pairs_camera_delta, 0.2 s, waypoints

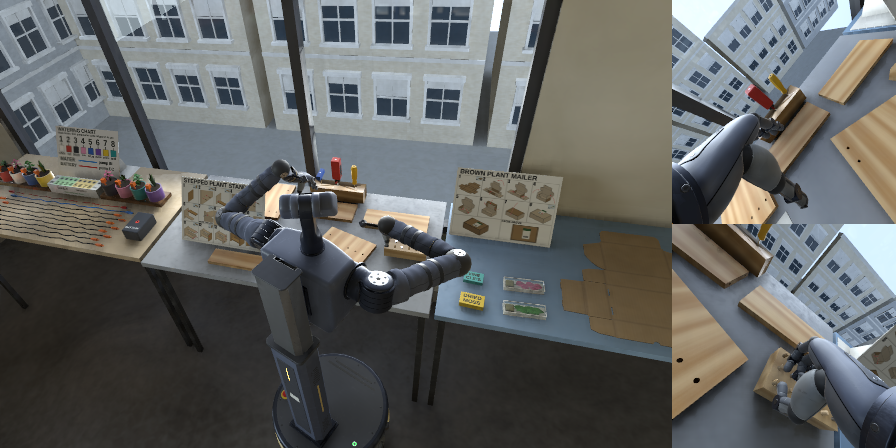R 224 76 1905, 7 73 67, 28 -66 69, 7, tips 18 31 107, 18 64 108, 6 43 74, -10 40 66, -21 39 59. L -127 -128 1927, 8 74 67, -60 57 -56, 96, tips 15 12 123, 21 -106 124, 4 -106 125, -13 -107 122, -28 -104 102. Base. Camera 2225, -8 -74 -67

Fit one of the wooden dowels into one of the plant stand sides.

R: position x=+2 y=+17 z=+15 rotation rx=-0.1 ry=+0.0 rz=+0.0 grip=+1 thumb thumb_x=+0 thumb_y=+0 thumb_z=+0 index index_x=+0 index_y=+0 index_z=+0 middle middle_x=+0 middle_y=+0 middle_z=+0 ring ring_x=+0 ring_y=+1 ring_z=+0 little little_x=+0 little_y=+0 little_z=+0 | L: position x=+0 y=+0 z=+0
